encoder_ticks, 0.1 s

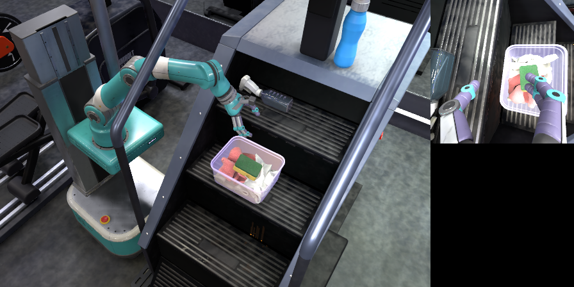R joints -17 34 47 -10 74 73, 604 205 382, 51 32 -80, 26 -94 -22, 72, tips 0 -44 122, 10 42 123, -10 43 123. Torso joints 329. Camera 1078 -529 1252, -43 51 -74, 76 65 0
1854,2440,2587,1931,2889,2883,72,0,-44,122,10,42,123,-10,43,123,329

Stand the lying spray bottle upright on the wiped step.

1800,2439,2563,1941,2862,3008,72,0,-44,121,10,43,123,-10,43,122,329
